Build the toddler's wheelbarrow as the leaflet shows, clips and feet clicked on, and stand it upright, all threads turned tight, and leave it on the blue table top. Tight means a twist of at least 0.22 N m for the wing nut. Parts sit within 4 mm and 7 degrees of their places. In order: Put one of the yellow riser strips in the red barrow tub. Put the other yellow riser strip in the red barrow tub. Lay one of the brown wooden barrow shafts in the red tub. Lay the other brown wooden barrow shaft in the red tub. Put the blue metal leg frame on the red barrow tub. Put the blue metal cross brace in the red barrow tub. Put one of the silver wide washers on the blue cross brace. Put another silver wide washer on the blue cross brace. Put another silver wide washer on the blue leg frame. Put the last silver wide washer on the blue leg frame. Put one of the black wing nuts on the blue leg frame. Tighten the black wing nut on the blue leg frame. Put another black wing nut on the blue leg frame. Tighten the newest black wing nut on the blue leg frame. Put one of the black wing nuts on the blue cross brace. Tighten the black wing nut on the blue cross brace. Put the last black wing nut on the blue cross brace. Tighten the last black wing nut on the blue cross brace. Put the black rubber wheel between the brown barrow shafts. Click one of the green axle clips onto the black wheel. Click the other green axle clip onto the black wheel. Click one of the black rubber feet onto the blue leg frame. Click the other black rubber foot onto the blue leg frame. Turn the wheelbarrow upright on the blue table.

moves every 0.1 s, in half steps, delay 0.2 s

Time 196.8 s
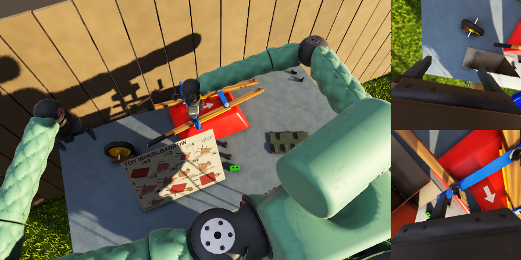C560 R483784432500600500498500600042e606700448 L376729371500600500594500535110e377676244

hold
hold
R503514499
R503530499500500500494
R503528499
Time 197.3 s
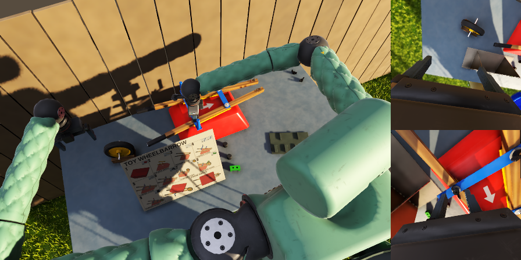C560 R483784432500600500498500600042e606699448 L376728371500600500594500535110e377676244

R502512501502500501460
R503502499502500501464
hold
hold
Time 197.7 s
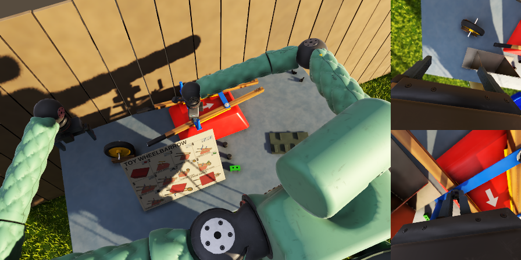C560 R483789433500600500498500600015e606702447 L376729371500600500594500535110e377676244

R504498497500508500500
R504498497500546500500
R504498497500586500500
R504498497499606502500
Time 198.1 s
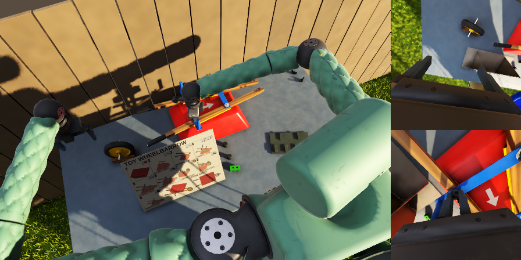C560 R483789433500600500504500600015e606702447 L376729371500600500594500535110e377676244

R504498497499614502500
R504498497500612500500
R504498497500614500500
R504498497500614500500e495544488
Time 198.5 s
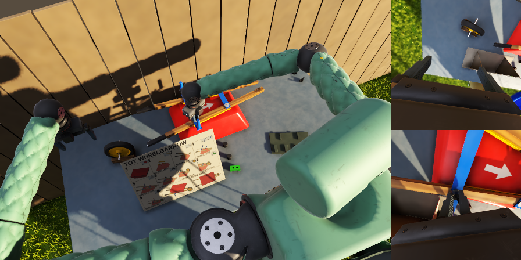C560 R483789433500600500571500570015e607707447 L376729371500600500594500535110e377676244

R502498496500614500500
R502498496500614500500
R502498496500616500500
R502498496500618500500
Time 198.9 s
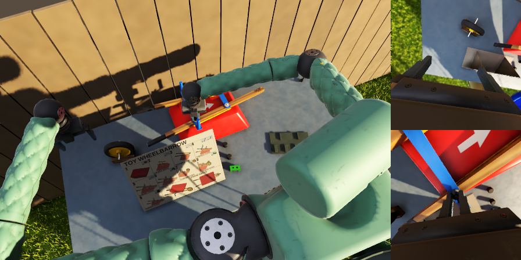C560 R484789433500600500600500495015e608714445 L376728371500600500594500535110e377676244

R502498496500618500500
R502498496500618500500
R501498498500618500500
R501498498500616500500
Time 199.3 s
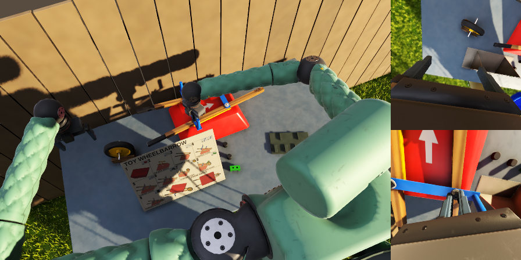C560 R484789433500600500562500421015e609721443 L376728371500600500594500535110e377676244

R501498498502620501500
R501498498502620501500e488552476
R501498498500616500500
R501498498500618500500
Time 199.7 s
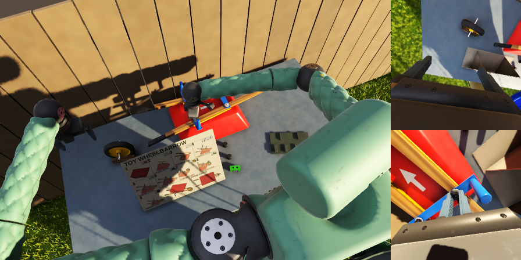C560 R484789433500600500481500402015e610729440 L376728371500600500594500535110e377676244

R501498498500620500500
R501498498500616500500
R501498498500618500500
R501498498500620500500
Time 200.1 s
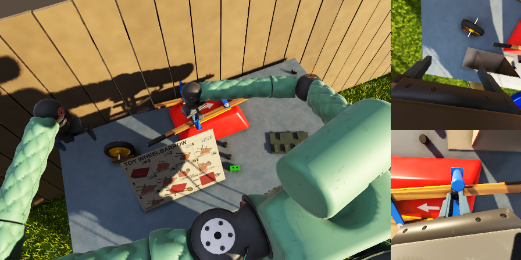C560 R484789433500600500414500449015e610739435 L376729371500600500594500535110e377676244

R503498499500620500500e480558460
R503498499500620500500
R503498499500622500500
R501498498500622500500
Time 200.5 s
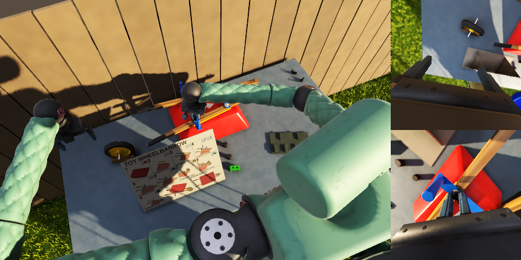C560 R484789433500600500406500533015e609750428 L376728371500600500594500535110e377676244

R501498498500598500500
R501498498500548500500
R503498499500512500527
hold
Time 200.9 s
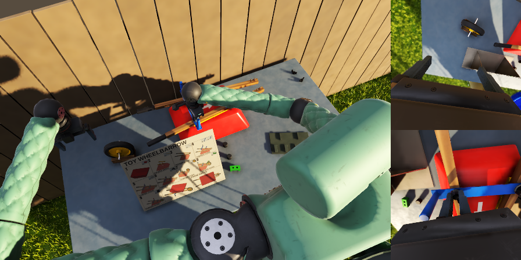C560 R483789433500600500454500589015e607761420 L376728371500600500594500535110e376676244

hold
hold
R502496496
hold
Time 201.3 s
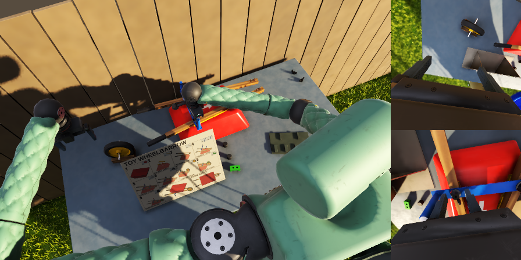C560 R484789433500600500456500590042e606762419 L376729371500600500594500535110e376676245

hold
hold
hold
R503486499500452500500
R503476499500402500500
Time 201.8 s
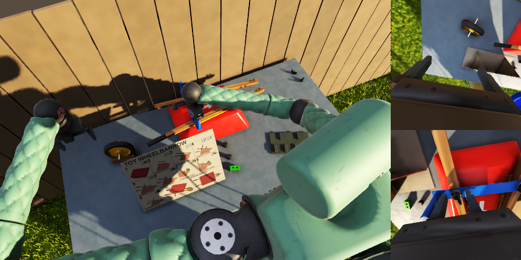C560 R484789432500600500456500590042e606762419 L376729371500600500594500535110e376676244

R502472501499380502500
R503476499499378502500
R503482499500378500500e497444537
R503490499500378500500
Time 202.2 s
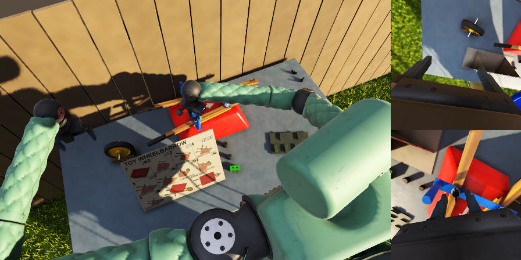C560 R483785433500600500409500542042e608752426 L376729371500600500594500535110e376676244

R504496497498382499500
R503496499499384502500
R503498499499384502500
R503496499500384500500
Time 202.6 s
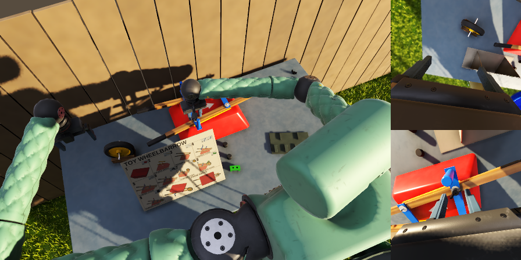C560 R484784433501600500410501457042e609741434 L376729371500600500594500535110e376676244

R503496499500382500500
R503496499500382500500
R503496499500382500500
R502496496500386500500e487470511
